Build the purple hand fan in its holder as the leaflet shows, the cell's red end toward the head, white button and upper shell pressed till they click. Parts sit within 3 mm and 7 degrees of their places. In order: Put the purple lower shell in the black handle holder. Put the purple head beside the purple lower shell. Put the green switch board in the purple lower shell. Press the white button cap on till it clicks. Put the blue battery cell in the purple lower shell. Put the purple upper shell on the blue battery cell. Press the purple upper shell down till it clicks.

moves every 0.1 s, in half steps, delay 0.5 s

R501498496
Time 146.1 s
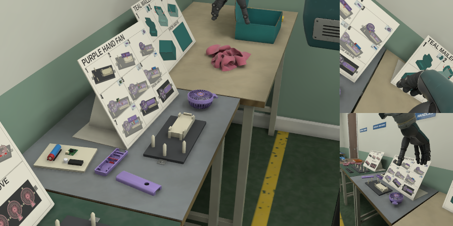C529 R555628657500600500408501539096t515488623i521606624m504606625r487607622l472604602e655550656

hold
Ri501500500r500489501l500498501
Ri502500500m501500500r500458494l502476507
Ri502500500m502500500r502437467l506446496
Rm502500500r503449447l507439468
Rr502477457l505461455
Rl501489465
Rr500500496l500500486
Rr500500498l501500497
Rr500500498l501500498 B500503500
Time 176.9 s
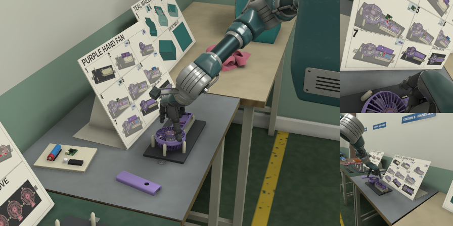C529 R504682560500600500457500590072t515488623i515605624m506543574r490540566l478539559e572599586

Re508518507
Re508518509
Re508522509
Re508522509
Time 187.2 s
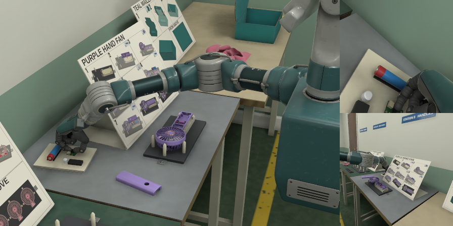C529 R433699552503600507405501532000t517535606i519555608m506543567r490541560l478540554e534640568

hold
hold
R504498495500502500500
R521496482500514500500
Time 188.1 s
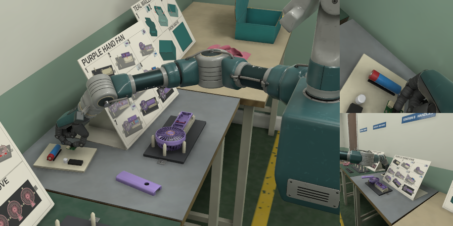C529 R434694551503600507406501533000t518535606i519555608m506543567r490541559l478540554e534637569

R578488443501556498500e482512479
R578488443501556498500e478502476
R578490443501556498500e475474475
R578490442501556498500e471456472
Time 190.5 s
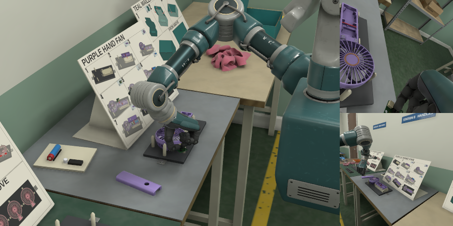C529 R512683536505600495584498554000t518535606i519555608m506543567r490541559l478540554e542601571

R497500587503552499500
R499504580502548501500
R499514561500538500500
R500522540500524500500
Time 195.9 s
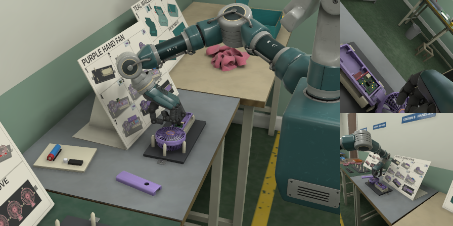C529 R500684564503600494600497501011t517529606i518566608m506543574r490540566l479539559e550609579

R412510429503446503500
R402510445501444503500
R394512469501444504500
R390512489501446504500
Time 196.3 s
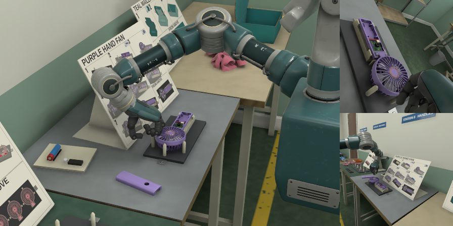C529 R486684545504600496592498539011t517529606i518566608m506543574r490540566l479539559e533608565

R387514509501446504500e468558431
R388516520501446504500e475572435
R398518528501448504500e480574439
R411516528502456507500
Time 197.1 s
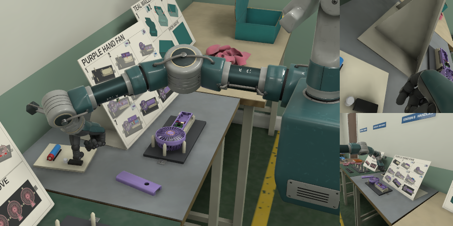C529 R443690534503600499538500592011t517529606i518566608m506543574r490540566l479539560e512622531

hold
hold
hold
hold
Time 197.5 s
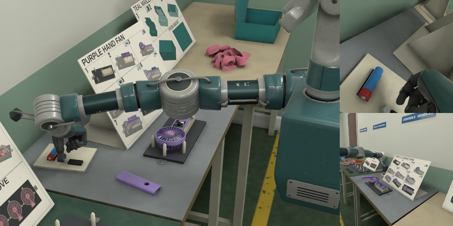C529 R432693537501600500518500598011t517529606i518566608m506543574r490540566l479539560e510633517

hold
R506500500
hold
hold
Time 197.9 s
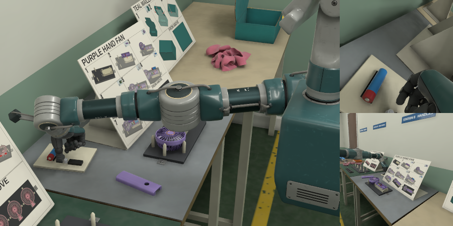C529 R431694538501600500518500598011t517529606i518566608m506543574r490540566l479539560e510637509

hold
R506510502499500502500e501506515
R505522504e501510515
R507526504e501510521
R508516501e504506527
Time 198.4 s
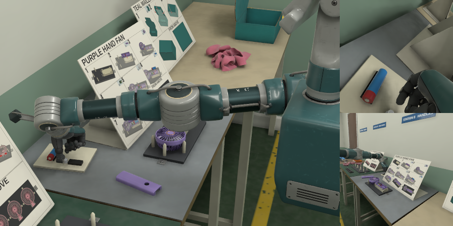C529 R431694538501600500518500598011t517529606i518566608m506543574r490540566l479539560e510637509

R509506499
R507502498
hold
R505498497
hold
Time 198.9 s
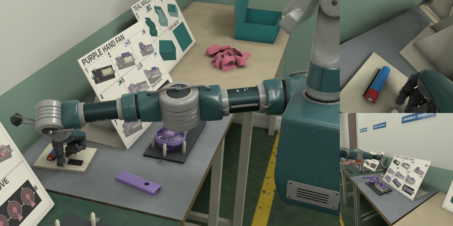C529 R431698539500600500517500598011t517529606i518566608m506543574r490540566l479539560e510638512

hold
Rt500503500i500497500
R504498499t500505500i500495500e501504484
Ri500495500e500508460
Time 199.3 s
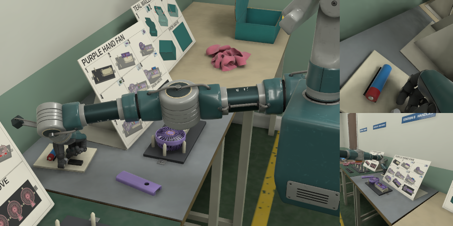C529 R431699539500600500518500598011t517529606i518566608m506543574r490540566l479539560e510639514

R507498498i500495500e502508463
Ri501495500
Rt500501500i501495500
Rt500498500i500499499
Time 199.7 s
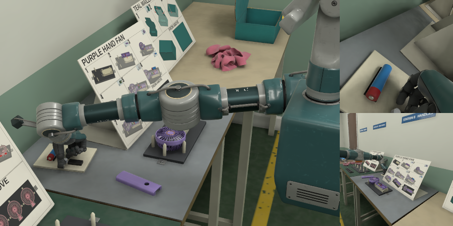C529 R431699539500600500518500598010t517529606i518565608m506543574r490540566l479539560e510639513

Rt500501498i500498498m500500498r500500498l500500499
R505498497m500500497r500500497l500500497
R503492497t501503499i501497499m500500497e498492525
R503484499m500500497r500500497l500500497e499484542
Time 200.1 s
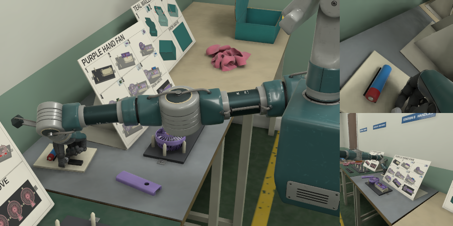C529 R431699539500600499518501598003t517534606i518559608m506543574r490540566l479539560e510640507

R504474501m500500497r500500497e501482540
R508474503t500503499i500497499m500500497l500501498
R505480497m500500497r500501498l500501498
hold
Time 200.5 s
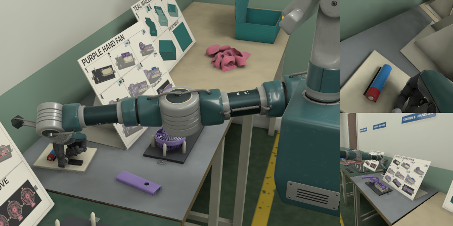C529 R431699539500600500518500598002t517533605i518558607m506544573r490540565l479539558e510640508

hold
Rm500501499r499501499
hold
hold
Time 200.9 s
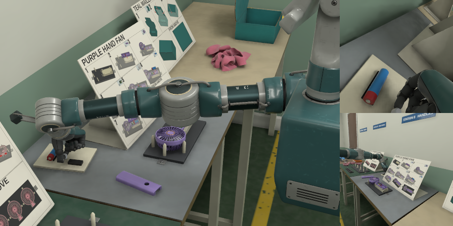C529 R431695539500600500518500598002t518534606i519557608m506544569r490540561l478540555e510636515

hold
R507498498
hold
R507496498
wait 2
R523494499500508500500
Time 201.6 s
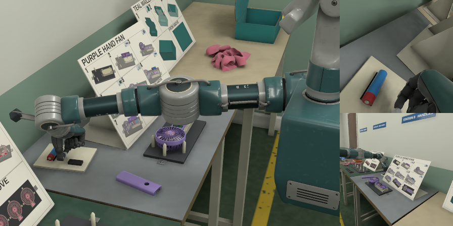C529 R431694539500600500518500598002t518534606i518557608m506545566r490542559l478541554e510636515

R545490498500518500500
R560486503500526500500
R580484499498538499500
R600480497500548500500
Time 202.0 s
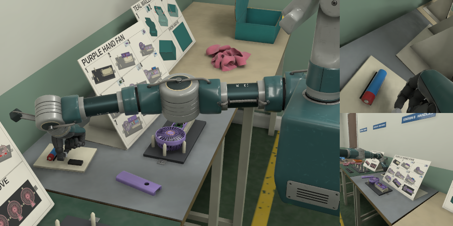C529 R431694538500600500518500598002t518534606i518557608m506545566r490542559l478541554e510635517

R614478500501554498500e534474589
R615480502501554498500
R614480504499556497500
R614484504499556497500e539436561
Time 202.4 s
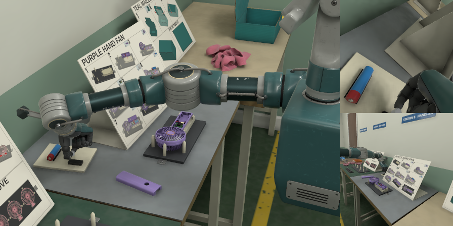C529 R438693539500600500528500596002t518534606i518557608m506545566r490542559l478541554e512632530

R615480510499556496500e546420557
R614480519499556496500e551426555
R607482533499556496500e560434555
R600484548499558497500e569444559
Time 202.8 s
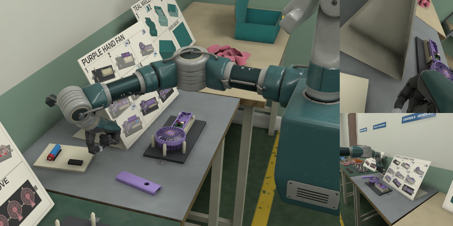C529 R462688539499600501563500578002t518534606i518557608m506545566r490542559l478541554e521627553

R588488567499558497500e576472565
R574494581499556497500e576496565
R560498591499556496500e574506558
R553500595499554497500
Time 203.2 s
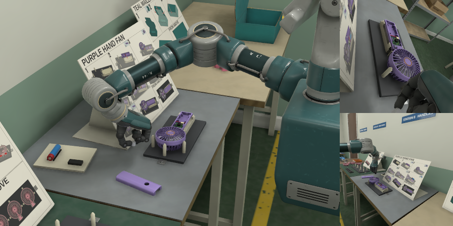C529 R482685541500600501585500553002t518534606i518557608m506545566r490542559l478541554e529614562

R545502595499552497500
R539506587499548497500
R529516566501536498500
R519522544501524498500
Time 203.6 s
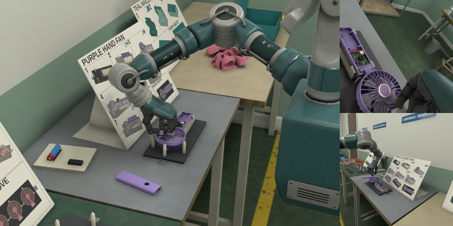C529 R500683554501600500599499516002t518534606i518557608m506545566r490542559l478541554e544607575

R508518520503512499500
R503512505
hold
hold
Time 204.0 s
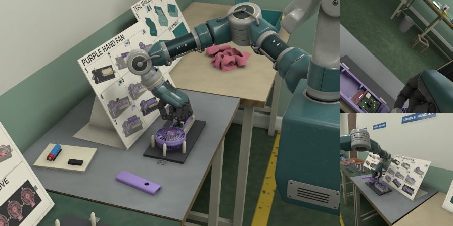C529 R510684576503600498597497475002t518534606i518557608m506545566r490542559l478541554e560611585

hold
hold
hold
R499498496
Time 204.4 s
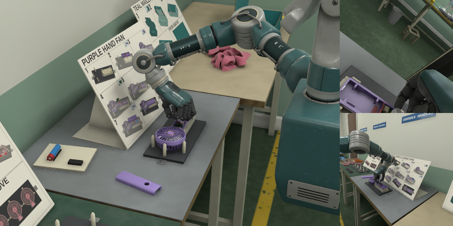C529 R512688580503600499595497468002t518534606i518557608m506545566r490542559l478541554e560613586

R497498497
hold
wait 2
R503500497497500501500
R503502497497500503500
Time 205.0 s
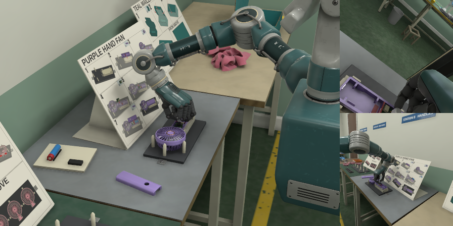C529 R511688580503600499595497468002t518534606i518557608m506545566r490542559l478541554e560613586

hold
R501504496
R501508496
R501510498
R501506498
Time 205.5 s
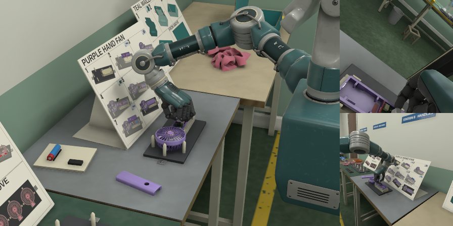C529 R511688580503600498595497468002t518534606i518557608m506545566r490542559l478541554e560613586

hold
hold
Rt500505498i501493497
R503500499499500502500t501509496i502490494r500500499
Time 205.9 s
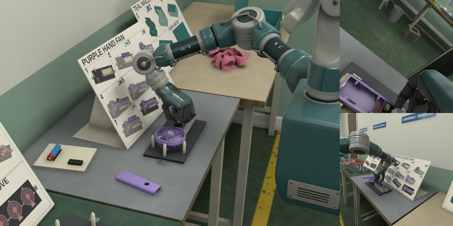C529 R511689579502600497595497468002t518534606i518557608m506545566r490542559l478541554e560613586

R503504499t501512495i502488493m500500498r500501498l500501498
R501508498i503488493
R501510496m500500497r500501498
R501512498r500501498l501500499
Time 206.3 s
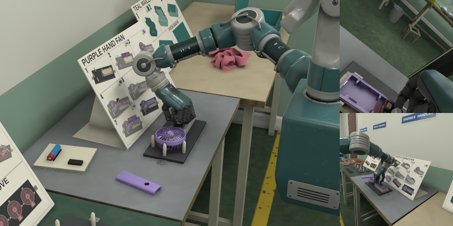C529 R511690580502600498595497468002t518534606i518557608m506545566r490542559l478541554e560614586

R501514498
R501516498
R501516498
hold
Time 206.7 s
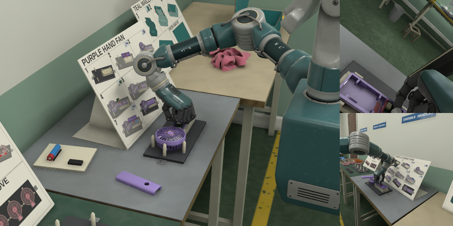C529 R511690580501600497595498468001t518535606i519557608m506545565r490542558l478541552e561614586

hold
R501506498t501506498i501494498
R501500498t500500501i500499500
R501498498t500499500i500501500
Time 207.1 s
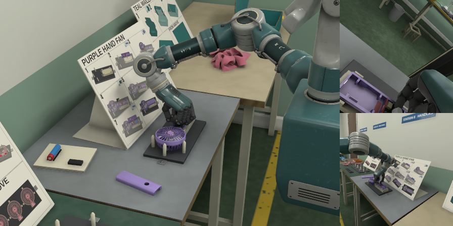C529 R511691579501600497595498468001t518535605i519557607m506545563r490543556l478541551e560614586

Rt500498500i500501500
R503500497t500497500i500502500
R503496497t500497500i500503500
R503480497t500496501i500504500
R501460496t499498500i499504500m500499503r500499502l500499502
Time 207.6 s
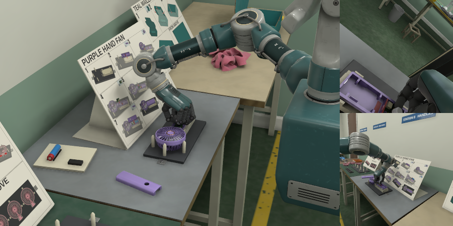C529 R511691580501600497595498468002t518534606i518557607m506545563r490543556l478541551e560614586

R501452496m500500506r500500504l500499504
R501458496t500501500m500500506r500499504l500499503
R503476499i500501501m500500506r500497504l501499505
R501490498t500500501m500499505r500498504
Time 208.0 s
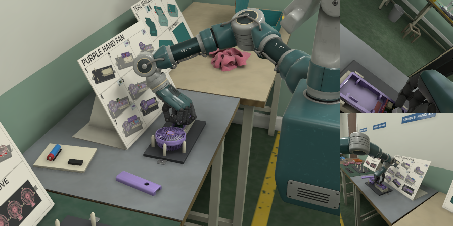C529 R511690580501600497595498468007t518531605i519560607m506545563r490543556l478541551e561614586

Rm500500504r500499505l501499504
Rl500500502
Rr500500501
Rt500497504i499504506m500500505
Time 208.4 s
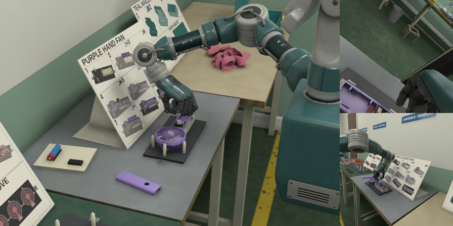C529 R511682579501600497595498468009t517530606i518564607m506544569r490542560l478540555e562611586

Rt500487514i499516515m499503522
Rt501475517i502531516m498526543r500500501
Rt499466512i505533509m499551545
Rt499471503i505523501m500553527
Rt497483499i505510499m502538508
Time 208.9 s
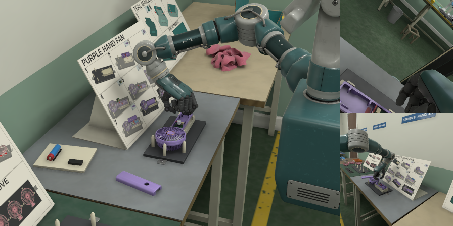C529 R511681579501600497595498468010t517530607i518564608m506544573r490540565l479539559e563611586

Ri503504499m502518500
hold
R502498494t500504501i500495501m500497499
R504490482502492501500t500510501i500488501m500489499
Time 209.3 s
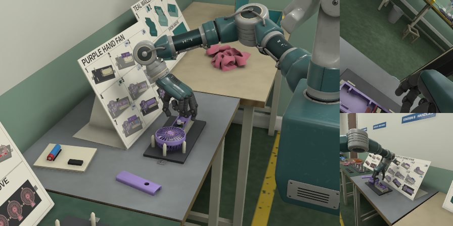C529 R511681579501600497595498468076t517499625i520600626m504579623r490540566l478539559e563611586

R507482466502480501500t500514501i500486501m500488500
R509482442500462500500t500511501i500489500m500487501
R510492423500450500500t500508500i500489500m500487500
R512498413500444500500t500505500i500489500m500488500
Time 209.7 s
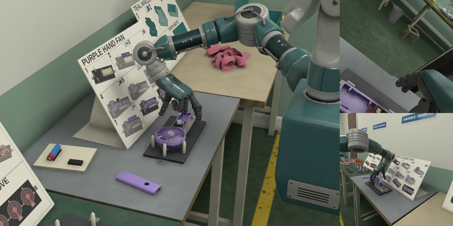C529 R511681579501600497595498468096t515488623i524606624m507606626r490540566l478539559e563611586

R511498409499442502500t500505500i500489500m500488500
R509498408499440502500t500509500i500489500m500488500
R507500408500440500500t500510500i500488500m500488500e457482471
R503502408500442500500t500510500i500495500m500495500e449482464
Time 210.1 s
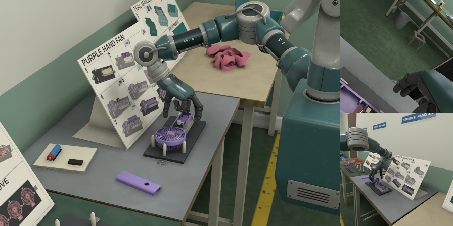C529 R512679573501600498598498481076t515501624i524591626m506592625r490540566l478539559e562609586

R496502408500442500500t500510500i500495500m500496500e443480456
R484502413500442500500t500503500i500498500m500499500e437468441
R468502418500440500500t501510498i499492498m500493498r500500499e435468434
R447500436499440502500t500502500i500499500m500499500r500500501e442482439
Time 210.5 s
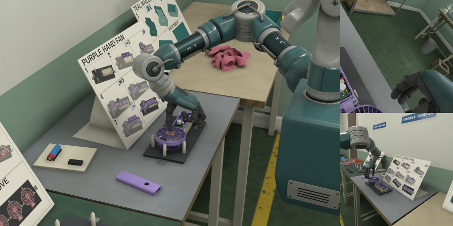C529 R514679555501600498597500523053t515509625i524577626m506576625r490540566l478539559e557606583

R430502456499442502500t500505500i500498500m500498500r500501500
R419502478499442502500t501513497i500495499m500495499r500500498l500500498
R413502490500442500500t500503500i501500500m500501500r500500499l501500500
R411500500499440502500t499498500i500503500r500500501
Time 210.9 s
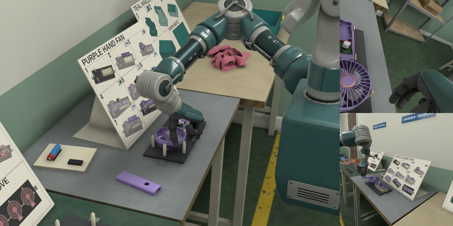C529 R513679537501600499580500560034t515520625i524569626m506569625r490540566l478539559e545601573

R411500509501440503500m500505501l500500501
R413502514501440503500r500500501l500500501
R412502517501442503500
R413504520499442504500
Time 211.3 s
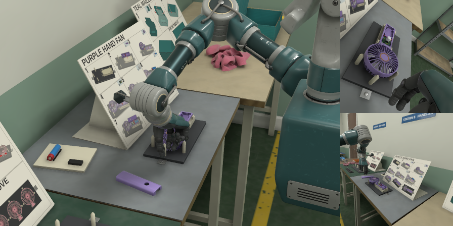C529 R500680528501600499548500588023t516527624i523565625m506565625r490541565l478540559e534599562

R413504520499440504500
R415504522499440502500
R413504522501440503500
R412504524499442504500
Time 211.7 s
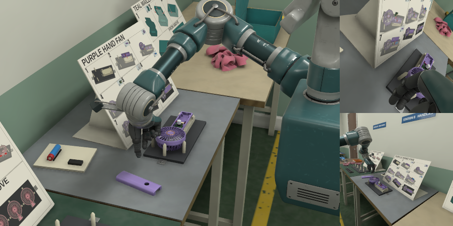C529 R481680529502600500507500600027t515526624i523568625m506568625r490540566l479539559e531600558

R414506524499442504500
R414506524499442504500
R414508524499440502500
R414506524499440502500
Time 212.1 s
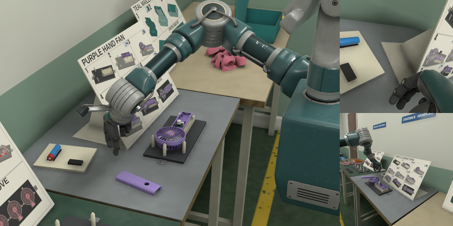C529 R464681533501600499465501594028t515526624i523568625m506569625r490540566l479539560e531602560

R416508525499442504500
R420508524499446504500
R427508522499450504500
R446512516499462504500
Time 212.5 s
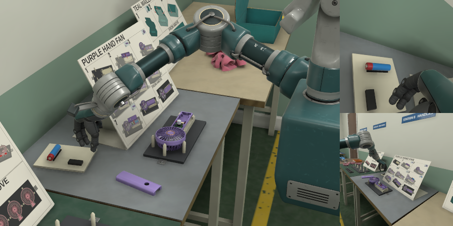C529 R446683537501600499430501572028t515526624i523568625m506569625r490540566l479539560e531607561

R465518512499476504500
R484512505499488502500
R495504503
hold
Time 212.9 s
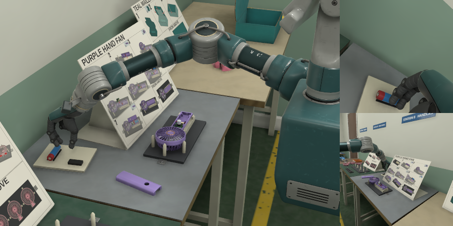C529 R428685542501600499407502537028t515526624i523568625m506569625r490540566l479539560e528615560

hold
R503514497
R503528497
R503532497
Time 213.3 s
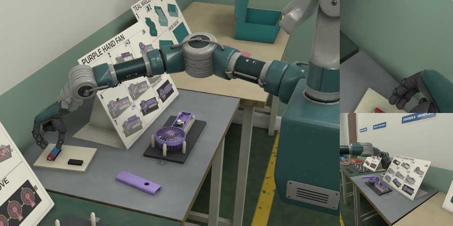C529 R420688545501600499402501517028t515526624i523568625m506569625r490540566l479539560e524623557

R503522499
R503510497
hold
hold
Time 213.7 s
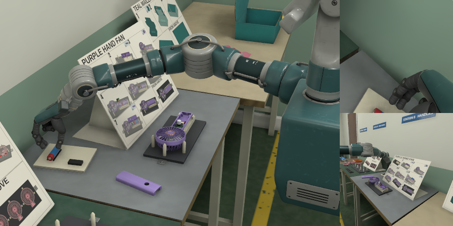C529 R420690545500600499402501518028t515526624i523568625m506569625r490540566l479539560e524625557

R501498498
hold
hold
Rt500502500i500499500m500498500
